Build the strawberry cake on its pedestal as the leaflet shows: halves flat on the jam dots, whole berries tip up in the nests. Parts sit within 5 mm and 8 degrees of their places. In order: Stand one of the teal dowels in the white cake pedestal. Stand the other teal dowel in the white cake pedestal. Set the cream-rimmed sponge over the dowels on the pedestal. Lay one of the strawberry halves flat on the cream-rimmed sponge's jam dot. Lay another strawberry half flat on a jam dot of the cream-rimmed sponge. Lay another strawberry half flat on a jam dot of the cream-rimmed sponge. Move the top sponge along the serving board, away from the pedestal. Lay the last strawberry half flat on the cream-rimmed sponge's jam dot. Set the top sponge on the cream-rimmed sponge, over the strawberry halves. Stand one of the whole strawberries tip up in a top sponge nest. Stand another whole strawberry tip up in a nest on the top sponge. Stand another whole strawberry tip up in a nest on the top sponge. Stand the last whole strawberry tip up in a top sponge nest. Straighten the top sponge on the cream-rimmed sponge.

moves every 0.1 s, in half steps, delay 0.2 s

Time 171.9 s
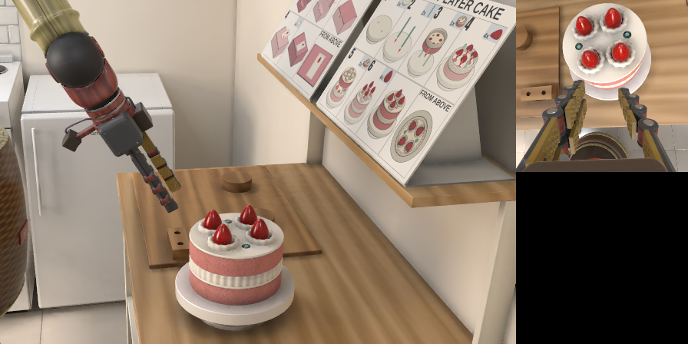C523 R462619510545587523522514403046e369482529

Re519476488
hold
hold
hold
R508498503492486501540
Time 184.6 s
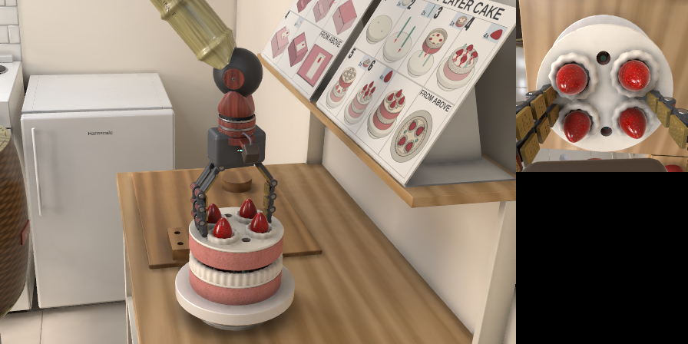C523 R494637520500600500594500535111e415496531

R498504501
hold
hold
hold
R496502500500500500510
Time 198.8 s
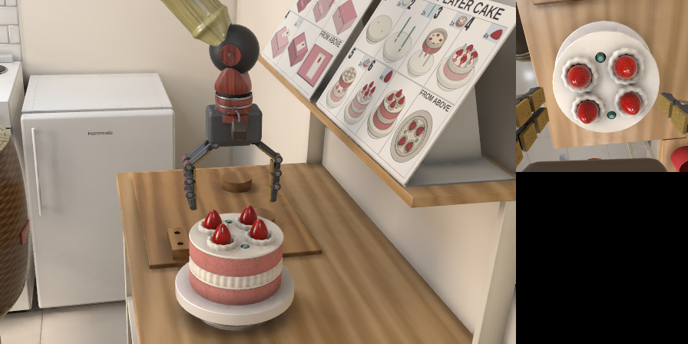C523 R493628522501600500598499518132e411491532

R502544495499482503500
R504540494498484501500
R501532497500490500500
R497522499
R496510500
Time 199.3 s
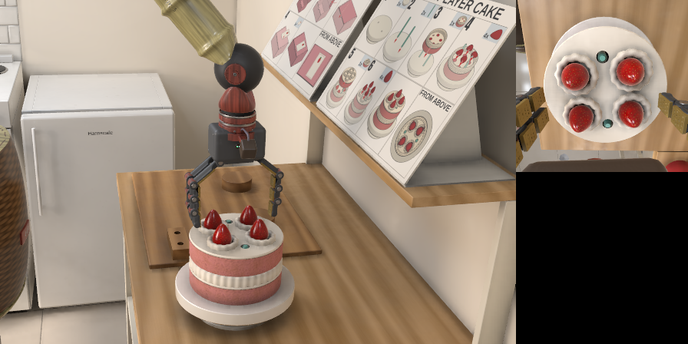C523 R494636520499600500595501530132e416496531

hold
R496498500
R496498500500500500477
hold
hold
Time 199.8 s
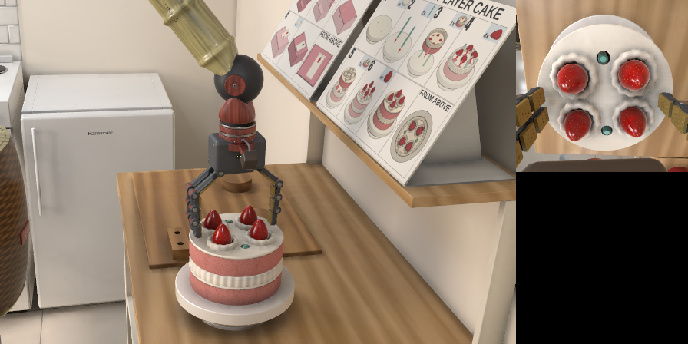C523 R493640520499600500595500532132e418498531

hold
R498496501
hold
hold
hold
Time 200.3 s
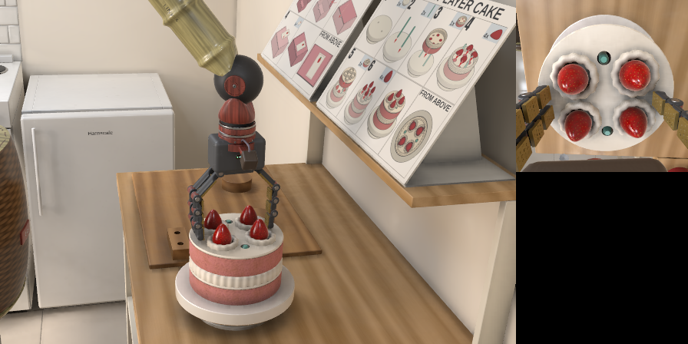C523 R494640520499600500595501532118e418498531

R497500499500500500500
R497496499500498500496
R497492499500496500500
R498486496500494500500
R498482496
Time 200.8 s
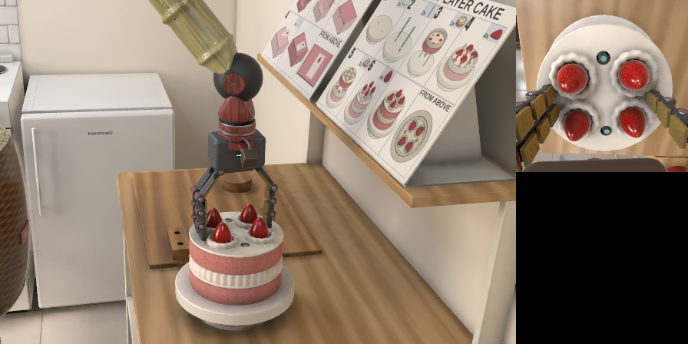C523 R494639520500600500595500532112e417497531

R499482498500498500500
hold
hold
R498490501
hold
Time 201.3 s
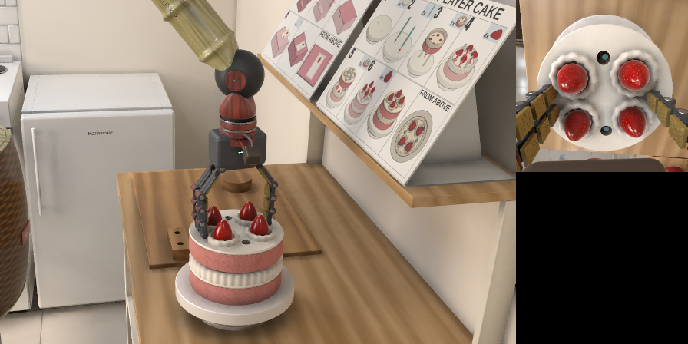C523 R494637520499600500594500535111e417496531

hold
hold
R497496499
R497500499
R498502501
R498500501
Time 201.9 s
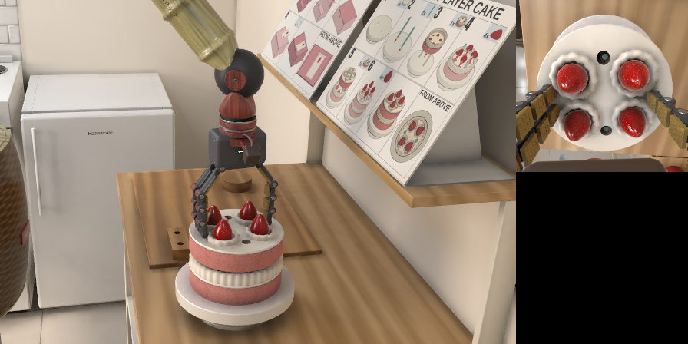C523 R494638520500600500594500535111e417496531

hold
hold
hold
hold
R498496501
R498498501
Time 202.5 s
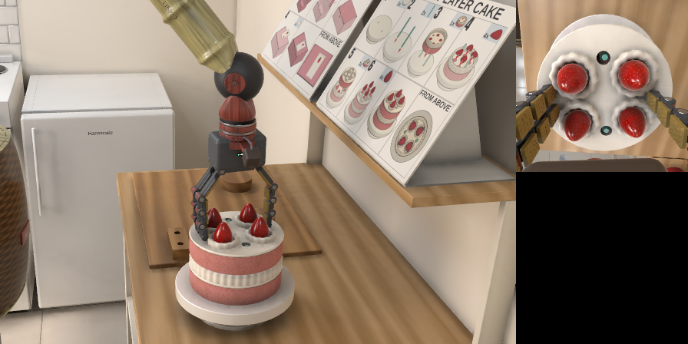C523 R494639520500600500594500535111e417497531

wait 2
R496504500498500501510
R493504499
R493506499
R492508497501500502512
hold
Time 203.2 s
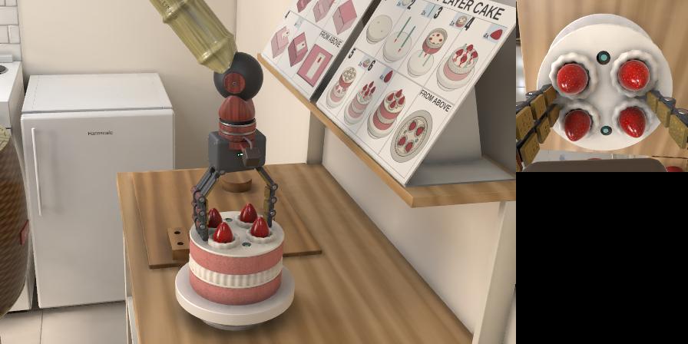C523 R494639520500600500594500535111e417497531

hold
hold
R496496502
R493498505500506500500
R492498508500514500500
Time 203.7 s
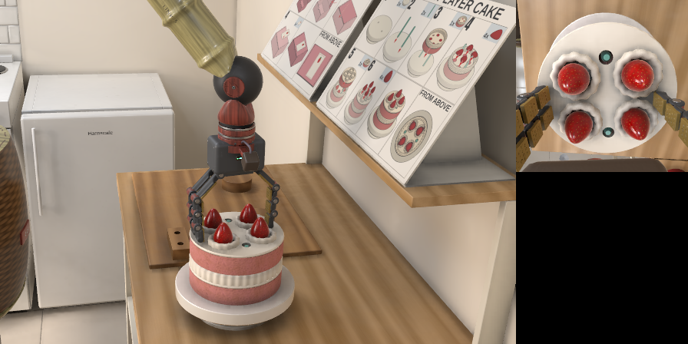C523 R493640519500600500594500535124e418498530

R493498509500518500500
R497496508500518500500
R498496505500512500500
hold
hold
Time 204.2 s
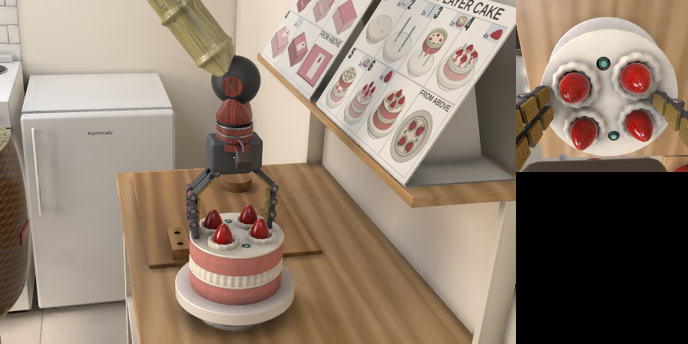C523 R492640521499600500597501523124e417497531

hold
hold
hold
R499486503
R501474502501500497509
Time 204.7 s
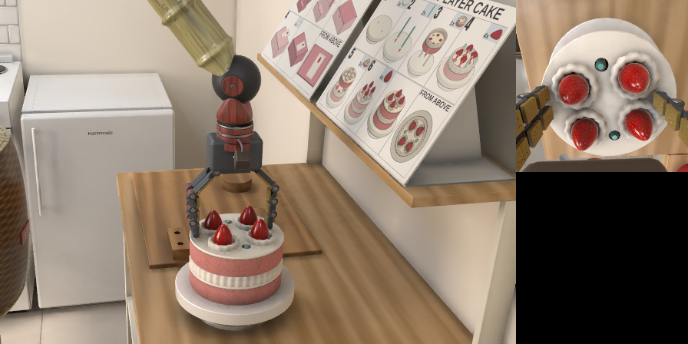C523 R493640521499600500598501522124e417497531

R498456501e486488504
R493446499e483484501
R493450499e487484501
R497460497e496488500
R497478499
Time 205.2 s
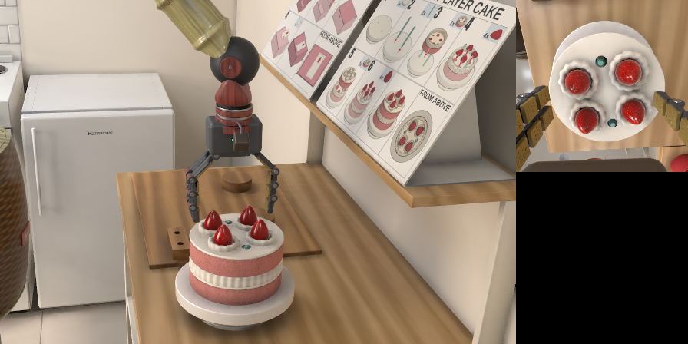C523 R492631522501600501598499522125e413493532

hold
hold
hold
hold
hold
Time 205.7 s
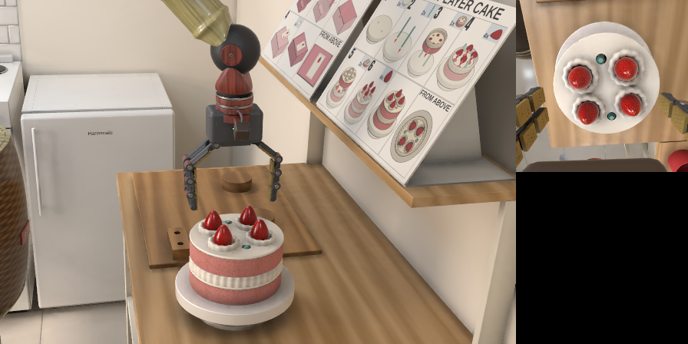C523 R493628522500600501598500522132e411491532

hold
hold
hold
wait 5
R500516496500492500500
R503534492498484501500
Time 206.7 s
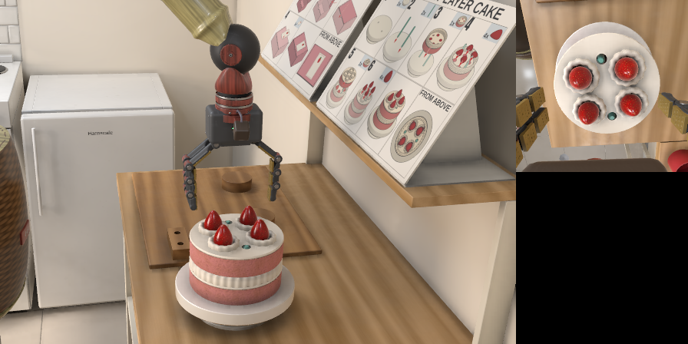C523 R492628522500600501598500522132e411491532

R505544491498482501500
R506540493500486500500
R500532496500492500500
R497524499499496498500
hold
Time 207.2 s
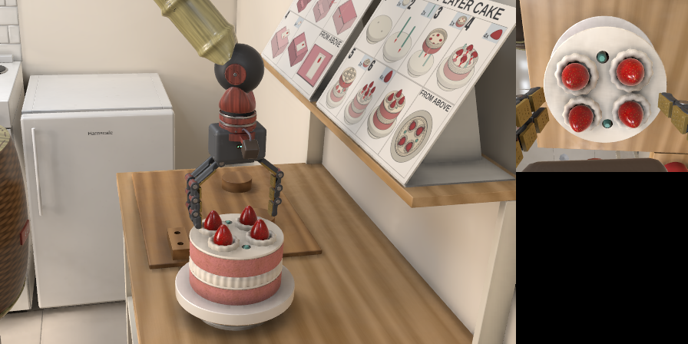C523 R494636520499600500594501533132e416496531

R496500500
hold
R498498501500500500477
hold
hold
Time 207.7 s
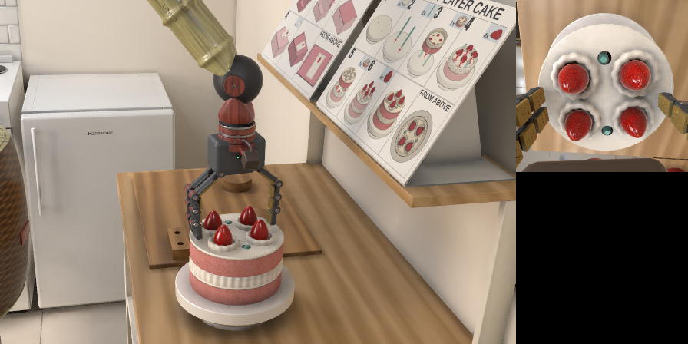C523 R494640520500600500594500535132e417498531

hold
hold
hold
hold
hold
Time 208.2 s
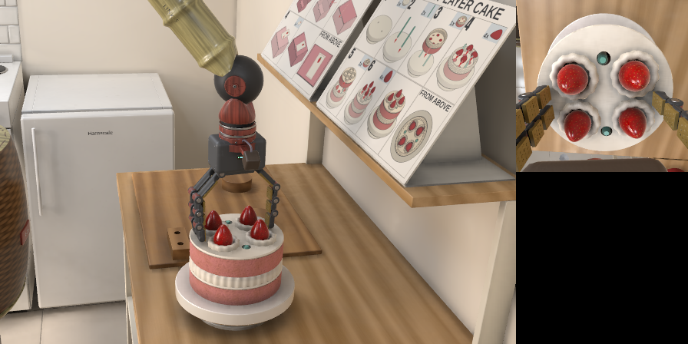C523 R494640520500600500594500535118e417498531

hold
R497496499500500500496
R497492499
R499486498
R499482498
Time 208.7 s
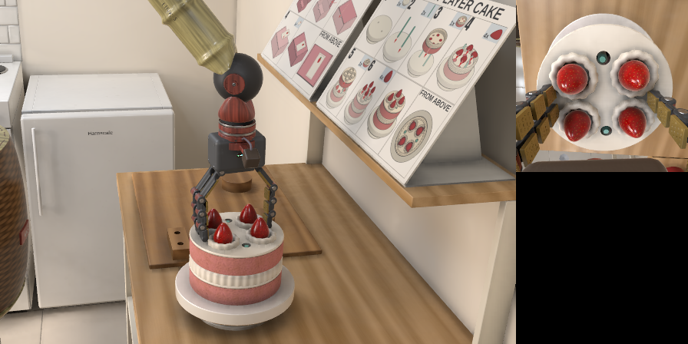C523 R494639520500600500594500535112e417498531

R499482498500498500500
hold
hold
R498490501
hold
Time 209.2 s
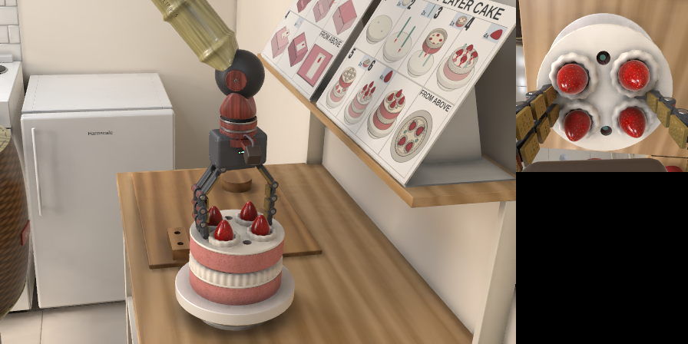C523 R494637520500600500593500536111e416497531

hold
hold
R497498499
R497502499
R498504501
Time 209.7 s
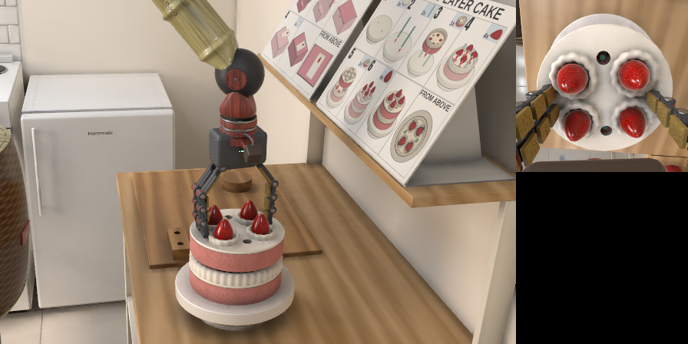C523 R494637520500600500593500536111e416496531

R498502501
hold
R496498500
hold
hold
R496502500500500500510
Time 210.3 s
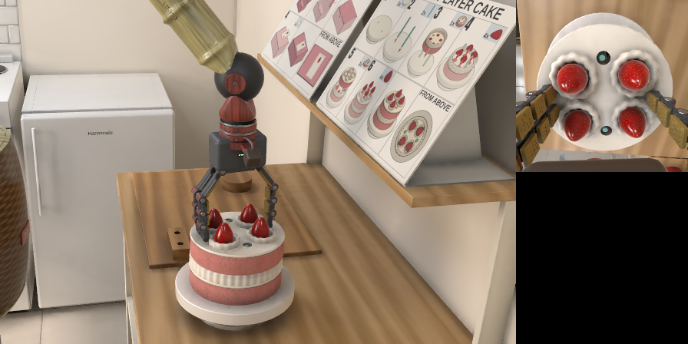C523 R494639520500600500593500536111e417497531

R495504498
R493506499
R493508499500500500512
hold
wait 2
R496496500500502500500
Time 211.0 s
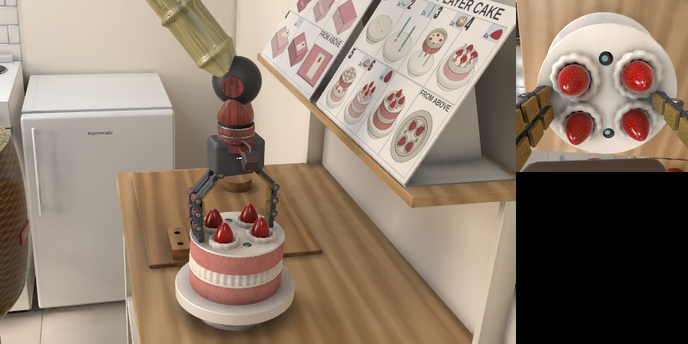C523 R494640519500600500593500536123e417498530

R494496502500508500500
R494498507500514500500
R495498509500518500500
R495496509500518500500
R496496506
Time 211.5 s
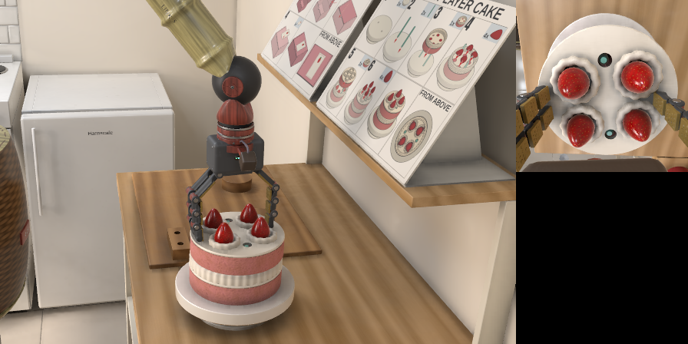C523 R493640520500600500595500531124e417498531

R497496503500504500500
hold
hold
R500486500500498500500
R502472499500498500509
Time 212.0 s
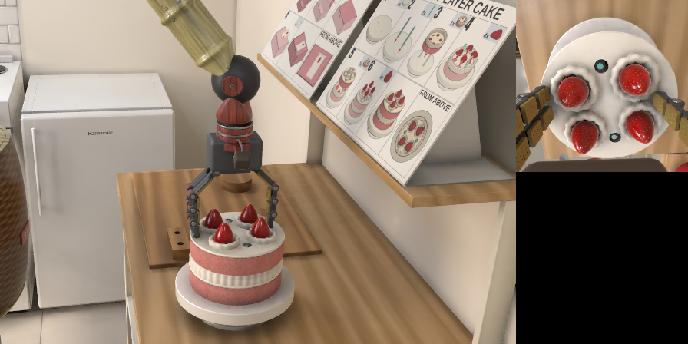C523 R493640521500600500598500522124e417498531

R499456498
R493448499
R491450499
R494460500
R496478500
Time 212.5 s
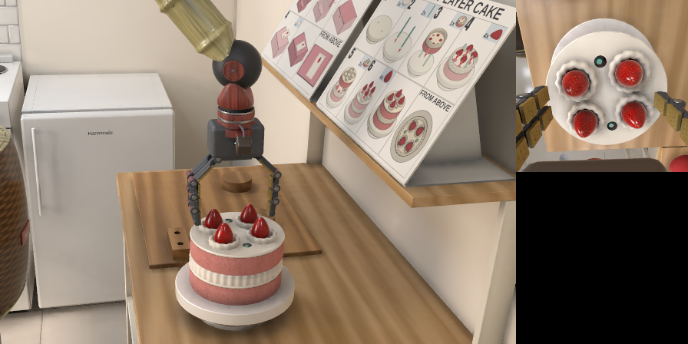C523 R493633521500600500597500523127e414493532

hold
R500498500
hold
hold
R496496500
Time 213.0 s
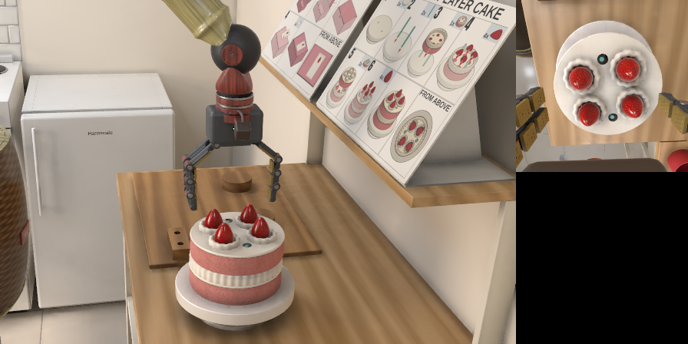C523 R493628521500600500597500523132e412491532

hold
hold
hold
hold
hold
R481486501501500497500
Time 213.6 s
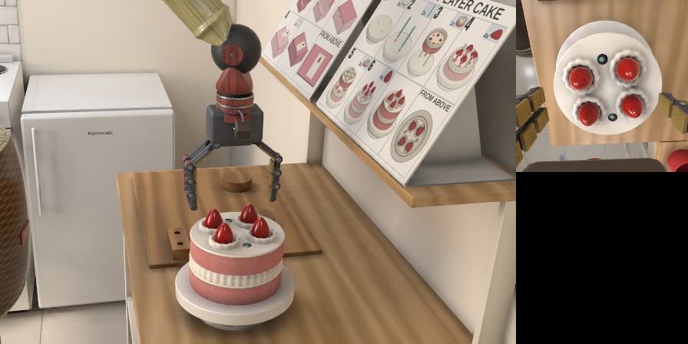C523 R493628521500600500597500523132e412491532

R461476505503500497500
R434470508507500491500
R413472510510500483500
R403474512514500477500
R401478513516500476500
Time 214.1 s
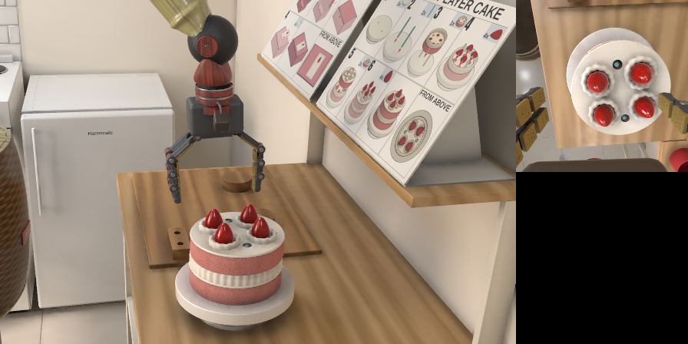C523 R483623523505600503597494523132e403485532

R407480511516500476500
R415484510517498478500
R432486509513498484500
R451490508508500488500
R476494504506500493500
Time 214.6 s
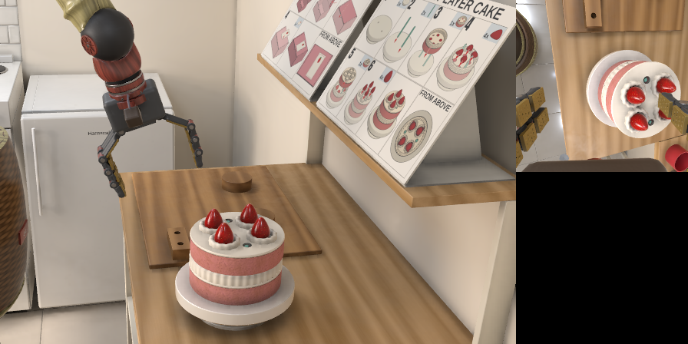C523 R458618526528594517593469520132e372477534

hold
R499498498
hold
hold
hold
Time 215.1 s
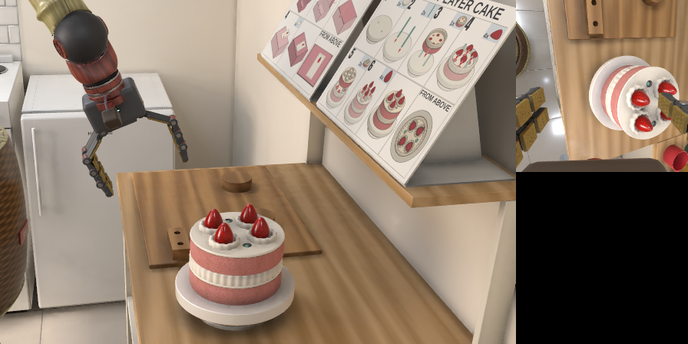C523 R454618526532592520591464519132e363478535

R493496499
R493496499
hold
hold
hold
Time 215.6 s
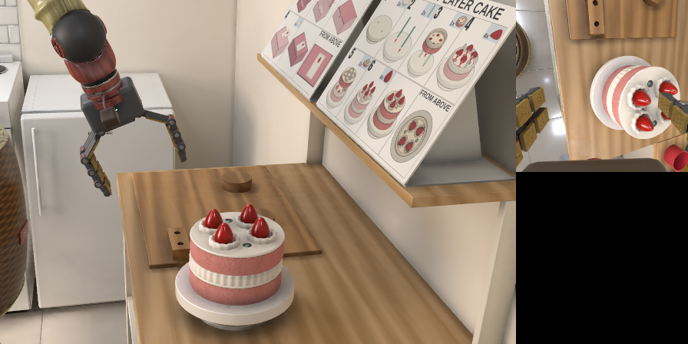C523 R453617526532592520591464519132e363477535

hold
hold
hold
hold
hold
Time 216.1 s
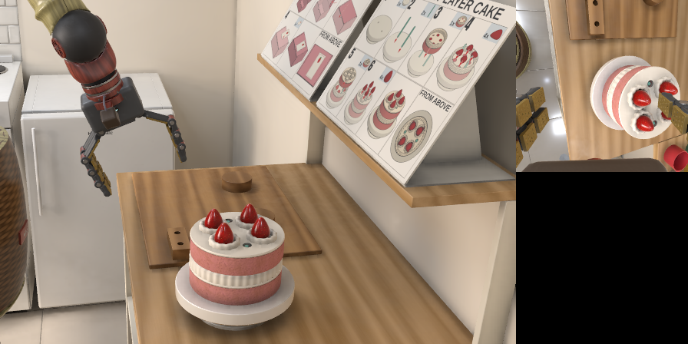C523 R453617526532593520591464519132e363477535

hold
hold
hold
hold
hold
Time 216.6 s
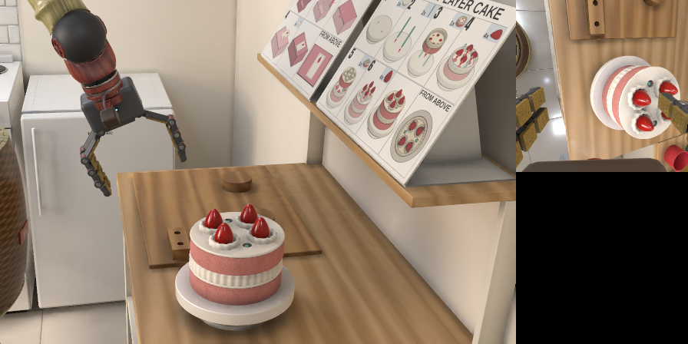C523 R453617526532593520591464519132e363477535

done
